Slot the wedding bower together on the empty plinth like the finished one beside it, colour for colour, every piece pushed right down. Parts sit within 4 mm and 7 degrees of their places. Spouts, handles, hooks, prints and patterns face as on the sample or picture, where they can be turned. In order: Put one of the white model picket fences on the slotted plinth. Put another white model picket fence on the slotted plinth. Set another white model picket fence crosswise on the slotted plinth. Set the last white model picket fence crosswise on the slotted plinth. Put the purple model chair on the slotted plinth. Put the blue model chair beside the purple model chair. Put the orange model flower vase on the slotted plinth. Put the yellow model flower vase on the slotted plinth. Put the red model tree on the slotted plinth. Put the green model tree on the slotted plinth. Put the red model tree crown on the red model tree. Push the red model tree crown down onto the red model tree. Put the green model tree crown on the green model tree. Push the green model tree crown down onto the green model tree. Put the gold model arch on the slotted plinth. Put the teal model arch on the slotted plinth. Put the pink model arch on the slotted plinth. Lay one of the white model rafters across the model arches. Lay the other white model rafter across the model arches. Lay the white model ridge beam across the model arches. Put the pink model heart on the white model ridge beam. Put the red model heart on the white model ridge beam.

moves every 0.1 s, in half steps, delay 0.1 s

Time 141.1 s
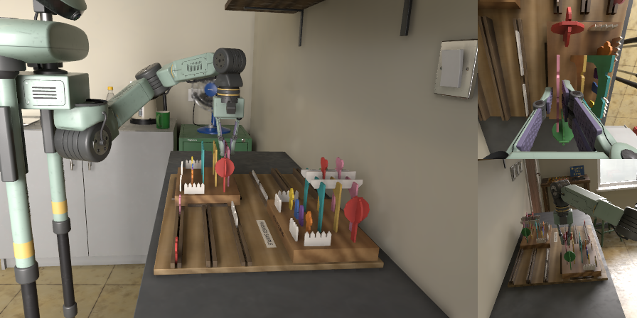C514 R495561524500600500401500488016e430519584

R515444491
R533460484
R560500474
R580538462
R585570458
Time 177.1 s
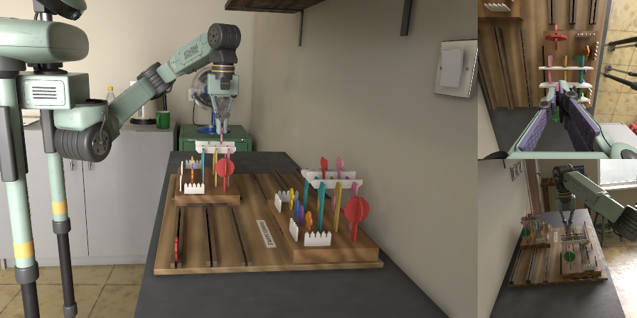C514 R490546523500600500401500488003e431518583

R500510500
R500508500
R500504500
R500502500
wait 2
R500510500
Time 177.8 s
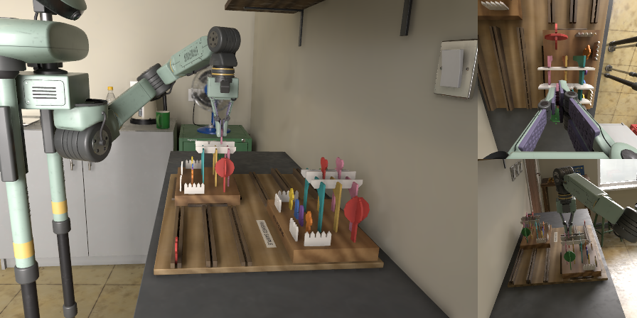C514 R490548523500600500401500488003e431519583

R500518500
R500520500
R500520500
R500514500
hold
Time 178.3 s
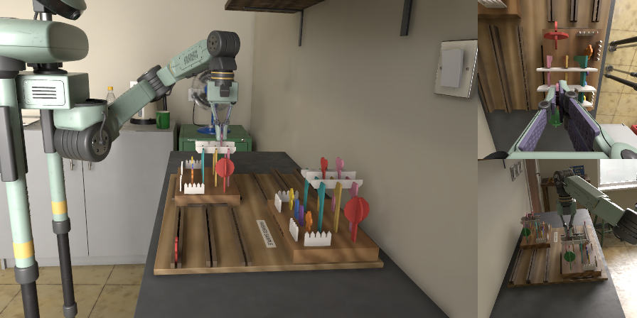C514 R490551523500600500401500488003e431521584

hold
R500510502500500500510
R500506502
R502502500
R500494498
R500494500
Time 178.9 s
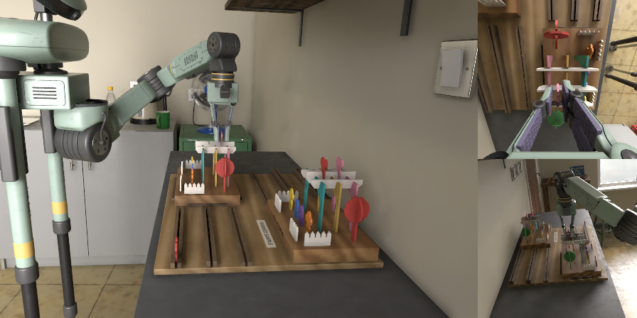C514 R491551523500600500401500488016e431521584

R500490500
R500470500
R500448494
R496454466
R491472434
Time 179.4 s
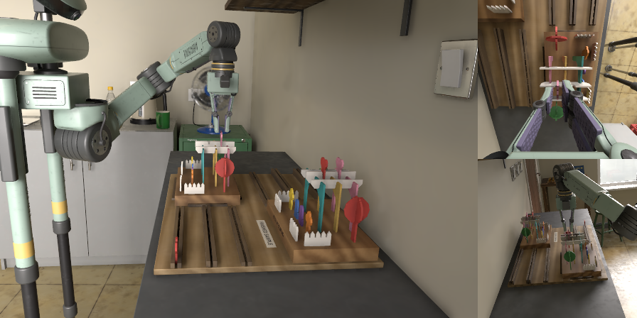C514 R490543522501600500401500488016e431518583

R487498405
R484518387
R482530377e567488451
R482534377e576498445
R484538379e588514438
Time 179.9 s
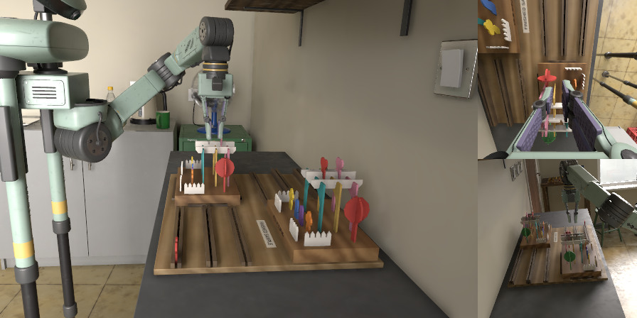C514 R486545494500600501401500488016e443511572

R484538379e585514428
R482536379e587522420
R482536379e580518410
R484536377e574516403
R484536377e569522393
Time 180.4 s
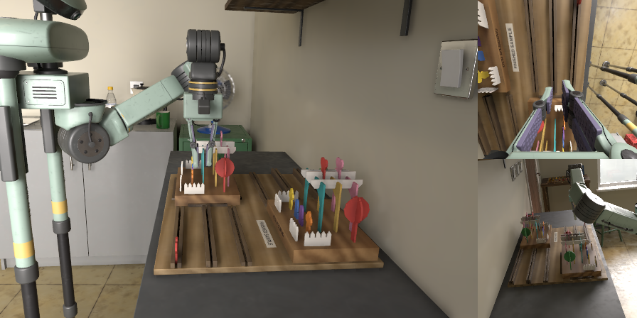C514 R482555462500600501401500488016e465514552

R484536379498500500500e555518392
R484538379e541508389
R484538381e535514391
R484542383e536536387
R487548399e527538400
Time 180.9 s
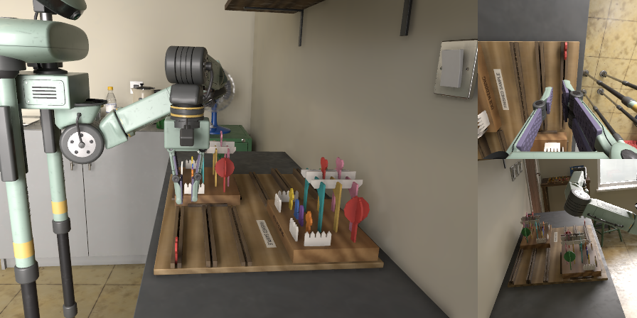C514 R477565430500600501401500488016e479517522

R491552420e515528425
R493554452e511526457
R497556478
R502550494
R502538498
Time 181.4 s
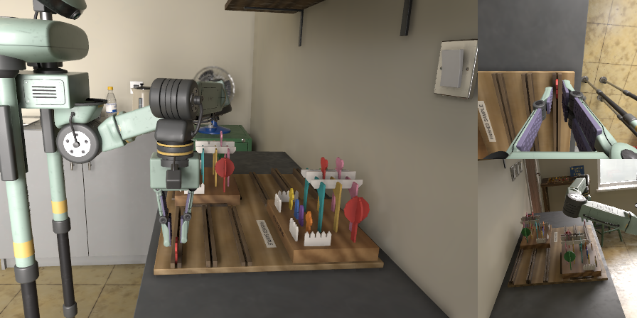C514 R475579415500600500401500488016e484525505

R500520500
R500506500
hold
hold
R500500500500500500484
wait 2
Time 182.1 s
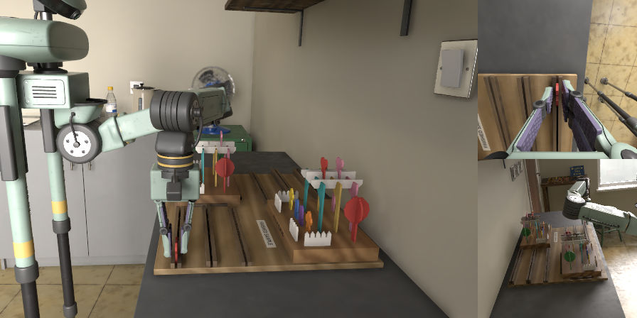C514 R475582415500600500401500488016e484528505

hold
hold
hold
hold
hold
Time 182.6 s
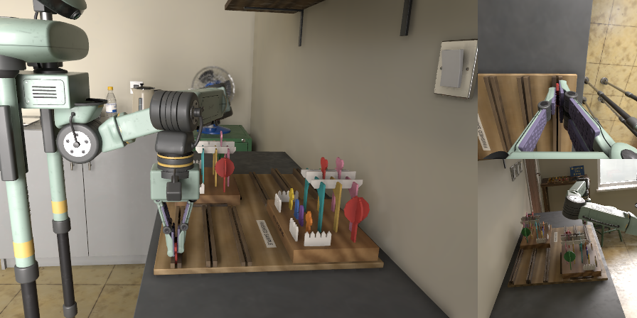C514 R475582415500600500401500488003e484528505

hold
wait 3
R500498500
hold
R500486500
R500464502
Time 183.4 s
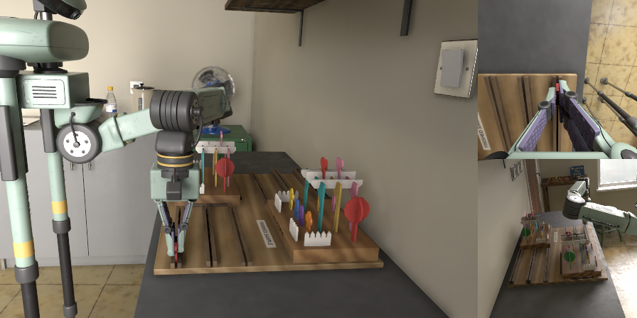C514 R475582415500600500401500488003e484528505

R501446518
R503442544
R505444570
R506450594
R507458608
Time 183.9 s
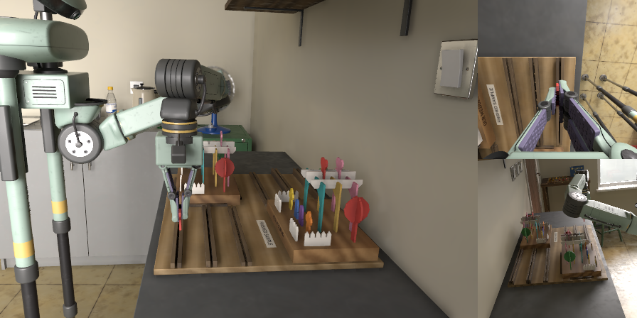C514 R476568426501600499401500488003e482522514

R508464616
R508466616
R506468614e469512596
R506466618
R508466618
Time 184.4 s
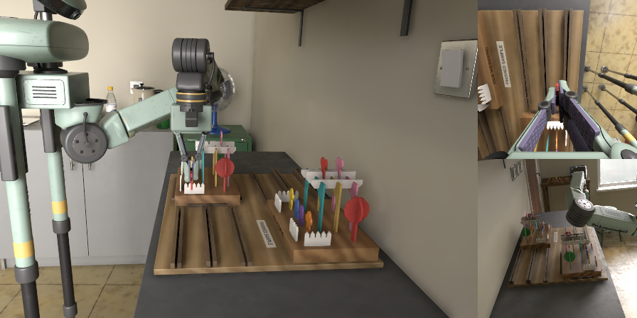C514 R478558456501600499401501488003e475522541

R508466618e432488595
R508468618e422484594
R506466618e410478588
R506466616e415488576
R508468614e410486566
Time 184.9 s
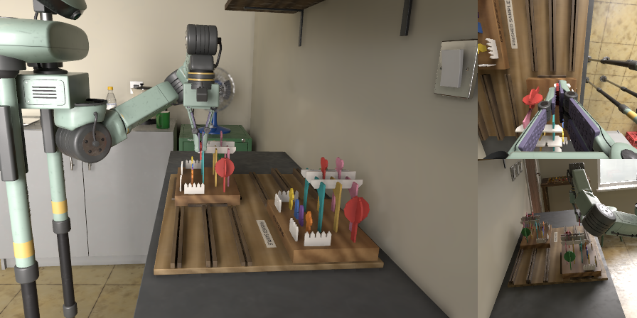C514 R480549488500600499401500488003e457521567

R507470608e416490556
R507474600e417484544
R506482586e432494535
R505492576e446500528
R504502560e451496519
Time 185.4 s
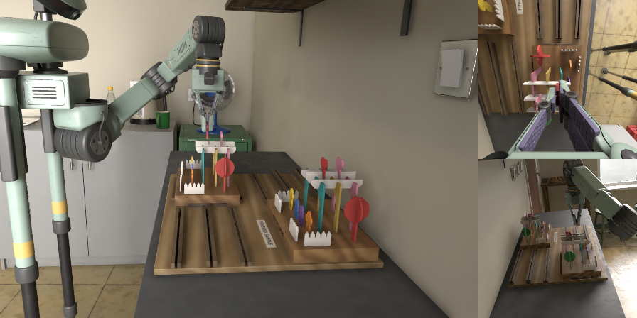C514 R481543514500600499401500488003e435518581

R503508544e459492513
R502512526
R501512512
R500508504
hold
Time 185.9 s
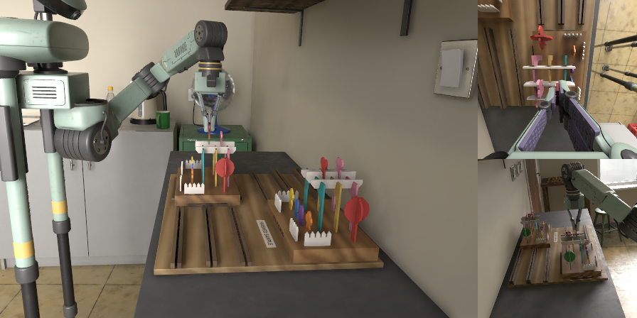C514 R482545522500600500401500488003e426519585

hold
R500506500
R500510500
R500512500
R500510498
R500508498
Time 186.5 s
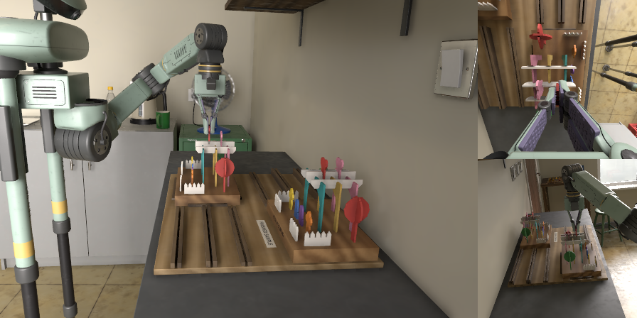C514 R482547522500600500401500488003e426520586

R500508500
hold
hold
hold
R500508500
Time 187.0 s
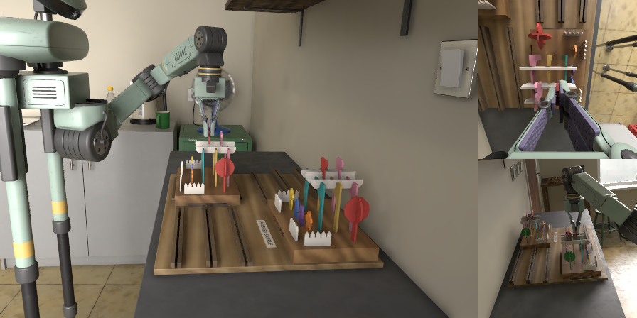C514 R482548522500600500401500488003e426520586

R500516500
R500520500
R502520500
R502514500
hold
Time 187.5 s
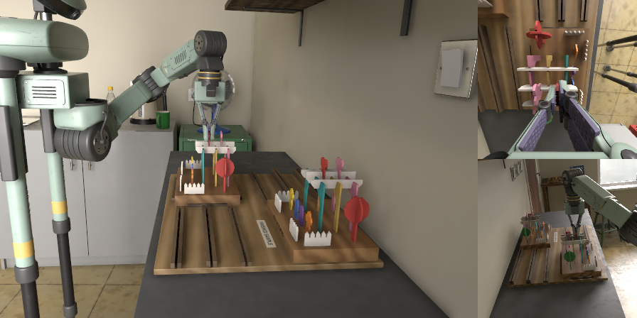C514 R482551522500600500401500488003e426522586

hold
R500508500500500500514
R500506500
R502502502
R500494502
R500494500
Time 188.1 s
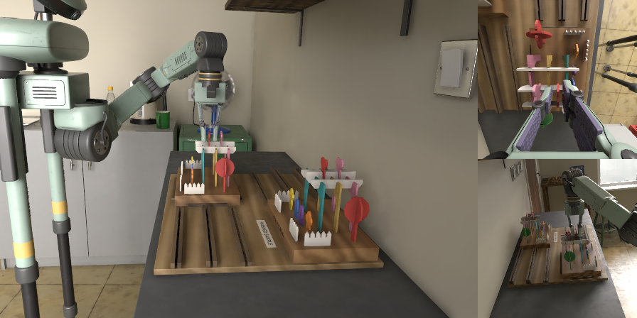C514 R482551522500600500401500488020e426522587

R500494500
R500486500
R500474500
R500460500
R500454498
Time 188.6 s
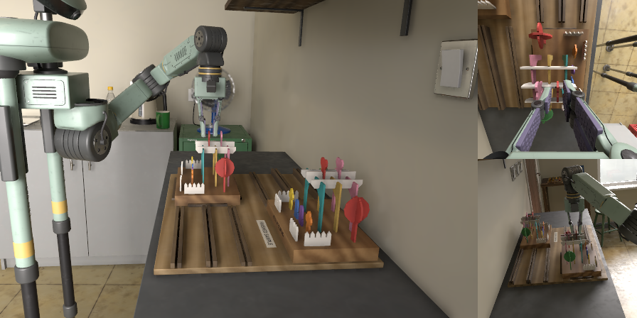C514 R482547522500600500401500488020e427521586

R500470498
hold
R500500500
hold
R500498500500500500540
R500482500500500500540
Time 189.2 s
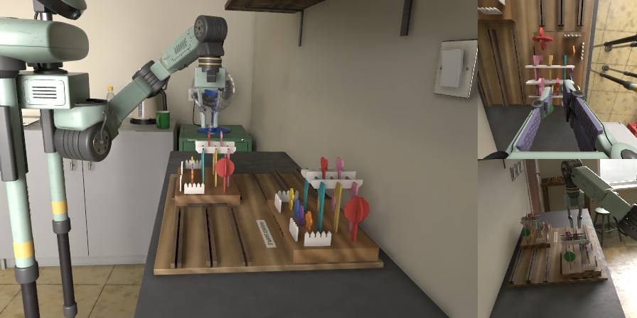C514 R482542522500600500401500488020e427517584

R500466500500500500540
R500462500500500500540
R500464502500500500540
R500466502500500500540
R500472500500500500540
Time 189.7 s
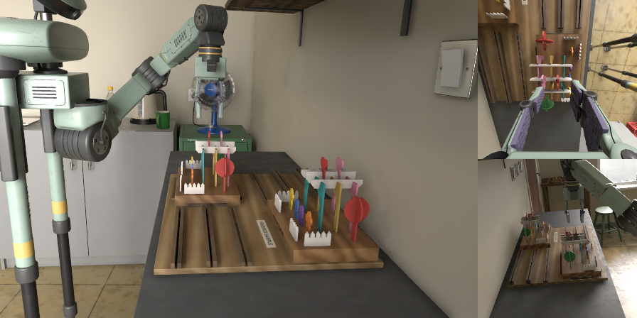C514 R482534522500600500401500488051e427514582

R500478498500500500540
R500482500500500500540
R500486500500500500540
R500492500500500500533e496488494
hold
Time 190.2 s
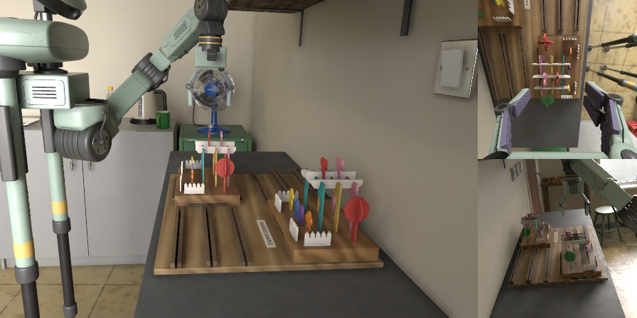C514 R482528522500600500401500488096e428511580

hold
hold
hold
R500500500
hold
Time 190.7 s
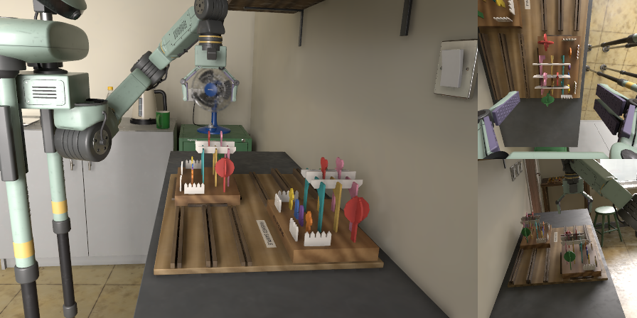C514 R482528522500600500401500488120e427510580

hold
hold
hold
hold
hold
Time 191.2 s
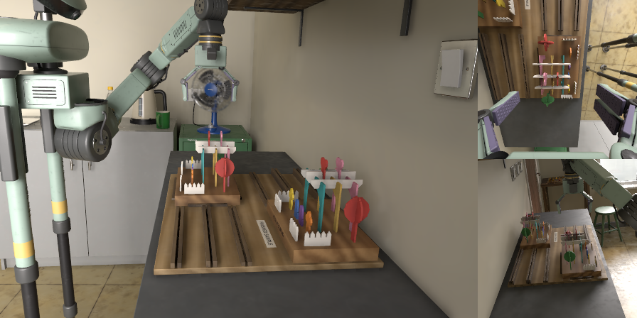C514 R482528522500600500401500488120e427510580

done
